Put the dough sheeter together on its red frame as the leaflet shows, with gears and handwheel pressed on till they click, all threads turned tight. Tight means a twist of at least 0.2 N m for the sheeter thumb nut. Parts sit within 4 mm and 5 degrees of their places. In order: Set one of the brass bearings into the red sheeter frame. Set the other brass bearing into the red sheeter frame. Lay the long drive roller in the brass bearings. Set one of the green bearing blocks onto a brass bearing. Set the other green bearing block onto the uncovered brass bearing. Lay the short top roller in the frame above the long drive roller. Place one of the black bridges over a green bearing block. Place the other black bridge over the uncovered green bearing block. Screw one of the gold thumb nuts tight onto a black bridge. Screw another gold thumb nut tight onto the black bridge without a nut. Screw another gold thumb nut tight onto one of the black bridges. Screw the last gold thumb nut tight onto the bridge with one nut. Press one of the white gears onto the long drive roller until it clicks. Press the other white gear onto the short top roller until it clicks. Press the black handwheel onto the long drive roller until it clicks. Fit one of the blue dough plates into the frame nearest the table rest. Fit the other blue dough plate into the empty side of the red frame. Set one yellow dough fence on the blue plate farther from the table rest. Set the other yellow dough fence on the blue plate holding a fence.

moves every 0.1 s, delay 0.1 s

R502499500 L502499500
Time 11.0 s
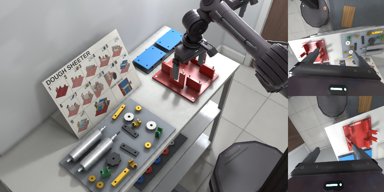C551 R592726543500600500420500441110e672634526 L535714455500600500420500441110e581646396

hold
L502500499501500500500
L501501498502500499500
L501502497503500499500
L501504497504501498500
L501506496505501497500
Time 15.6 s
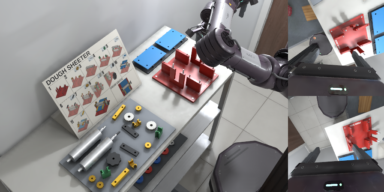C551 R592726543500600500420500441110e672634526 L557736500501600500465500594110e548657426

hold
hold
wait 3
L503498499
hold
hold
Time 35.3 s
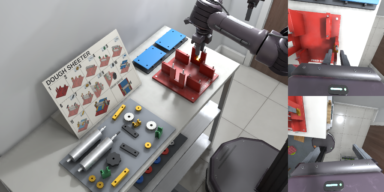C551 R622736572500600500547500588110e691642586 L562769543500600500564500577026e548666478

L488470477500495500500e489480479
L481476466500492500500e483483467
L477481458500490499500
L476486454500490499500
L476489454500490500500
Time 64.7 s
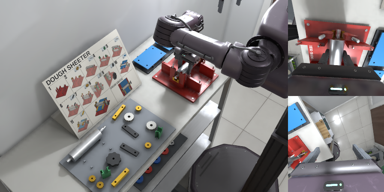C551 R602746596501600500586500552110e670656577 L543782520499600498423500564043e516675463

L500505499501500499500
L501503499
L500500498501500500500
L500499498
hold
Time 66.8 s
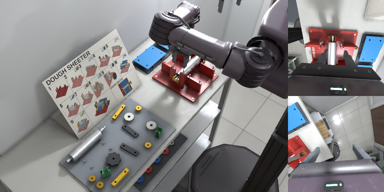C551 R602746596500600500586500552110e670656577 L531765514499600499425500567051e510663451

L465486461500503500500
L466490459500504500500
L467494458500504500500
L467496458500503500500e495495459
L467497457499503500500e498494461
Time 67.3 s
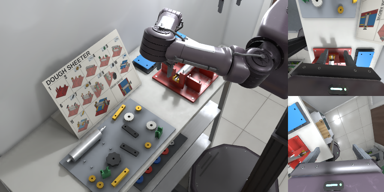C551 R602746596501600500586500552110e670656577 L512760492499600500430500571051e505659426

L468499457500504500500
L469500456500504500500
L470501455500503500500
L470502455500503501500
L470503456500504501500
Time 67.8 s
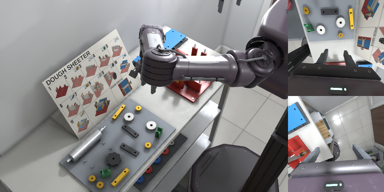C551 R602746596501600500586500552110e670656577 L495760469499600500435500576051e506660402

L471503456500504500500
L471504455500503500500
L472505454499503500500
L473506454499504500500e510514475
L473506455500504501500e511515476
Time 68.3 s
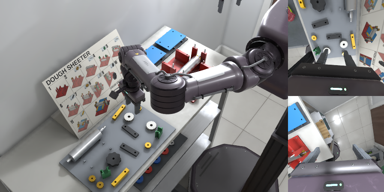C551 R602746596501600500586500552110e670656577 L479763444500600500440500580051e512666384

L474508454500503500500
L474508455500503500500
L475509455500504501500
L477510454500504501500
L478511453500503500500
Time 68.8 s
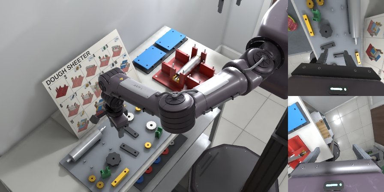C551 R602746595501600500586499551110e670656577 L465768419500600500446500584051e518672375

L479511453500503500500
L482513454500504500500
L485515456500504501500e499508500
L491516462499503501500e499509500
L499515471
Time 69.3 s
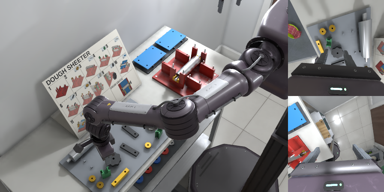C551 R602746595501600500586499551110e670656577 L456777395500600500451500587051e519675373

L503511483500501501500
L504507492
L502503499
L501501501
hold
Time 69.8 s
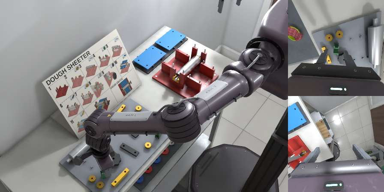C551 R602746595501600500586499552110e670656577 L456781390500600500452500588051e520676372

hold
hold
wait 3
L503498502
hold
hold
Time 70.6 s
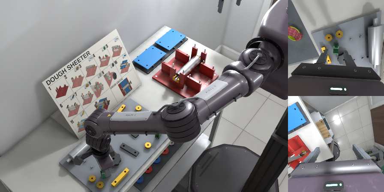C551 R602746595501600500586499552110e670656577 L457781391500600500452500588051e520676372

hold
L501502500500500500483
L502506500
L503512500
L503516500
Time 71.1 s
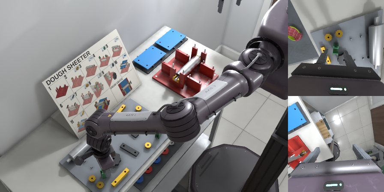C551 R602746595501600500586499552110e670656577 L457784391500600500452500588049e519677373

L502516500500501500500
L501514500
L501509500
L501504500
hold
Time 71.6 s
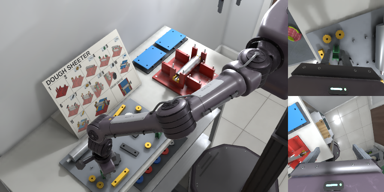C551 R602746595501600500586499552110e670656577 L457791391500600500453500588034e517678376

L502499500
hold
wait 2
L501499499500500500466
L501500498
L501500498
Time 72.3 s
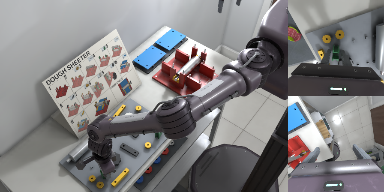C551 R602746595501600500586499551110e670656577 L457791390500600500453500588034e517678376

hold
hold
L501498500
hold
hold
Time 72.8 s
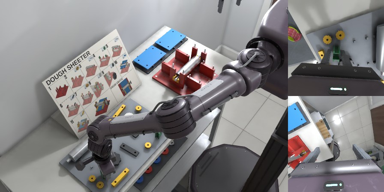C551 R602746595501600500586499552110e670656577 L457791390500600500453500588023e517678376

hold
hold
L502494500
L503489502
L506481507500502500500
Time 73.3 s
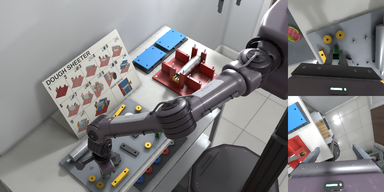C551 R602746595501600500586499552110e670656577 L457789390500600500453500588019e518678375

L510475514500505500500
L517474525500508500500
L524475533500511500500
L527478539500512500500
L527481541500512500500
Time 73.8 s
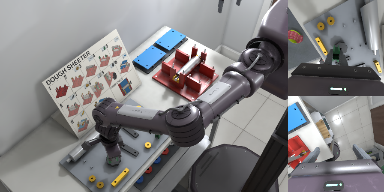C551 R602746595501600500586499551110e670656577 L466776405500600500468500595019e523676368

L528484542500512500500
L528486541500512499500
L529488541500512499500
L529489542500512500500
L529489542500512500500
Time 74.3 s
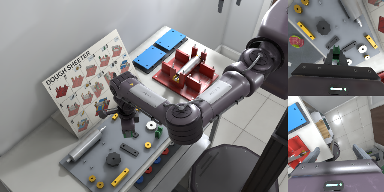C551 R602746595501600500586499552110e670656577 L481769428500600500490500600019e521675371

L529490542500512500500
L529491542500513499500
L529491542501513499500
L529492542501512500500e483493529
L529493542500512500500
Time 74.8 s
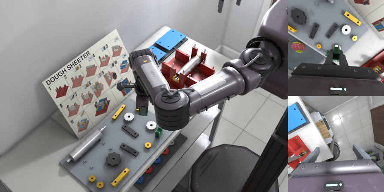C551 R602746596501600500586499552110e670656577 L497764451500600500514500599019e512673383

L528493542500512500500
L529494543500512500500e483491542
L529494542500512500500e486487547
L529495542501512500500e490488550
L529495542501512499500e494486551
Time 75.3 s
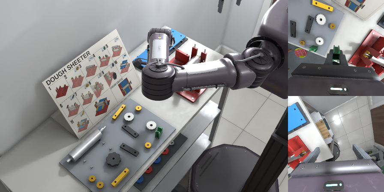C551 R602746596501600500586499551110e670656577 L512761475500600500537501593019e504667407

L528495542500512499500e497486553
L528496542500512500500
L529498542501512500500
L527499540501512500500
L525500535501511500500
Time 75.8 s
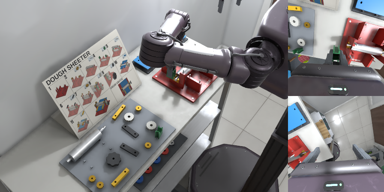C551 R602746596501600500586499552110e670656577 L527760499500600499557500582019e505664434

L520502528501508500500
L514505519500505500500
L507505509
L502505501
hold
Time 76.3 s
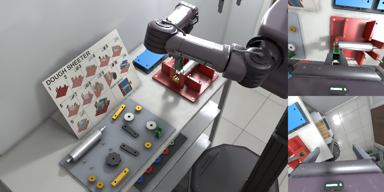C551 R602746596501600500586500551110e670656577 L533762509500600499564501577019e508666445

hold
hold
hold
hold
hold
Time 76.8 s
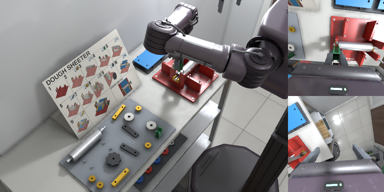C551 R602746596501600500586500552110e670656577 L533763509500600500564500577019e508666445

L499500498
L499500497
L499500497
hold
hold
hold
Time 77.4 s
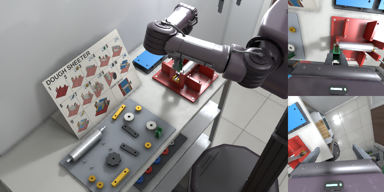C551 R602746596501600500586500552110e670656577 L533763508500600500564500577019e507666445

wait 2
L501501499501500500500
L501502500
L501503499
L501503499
L500503499
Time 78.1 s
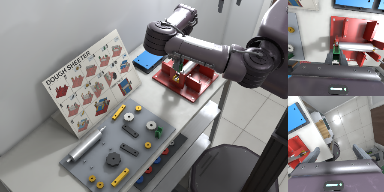C551 R602746596501600500586500552110e670656577 L533764509500600500564500577019e507667445

L500502499
L501501498
Le501497502
L500500498
hold
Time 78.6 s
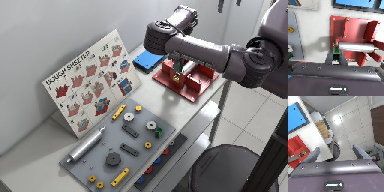C551 R602746596501600500586500552110e670656577 L533765508500600500564500577019e508666446

hold
L500502499
L500507499
L500513498
L500518498
L500518499
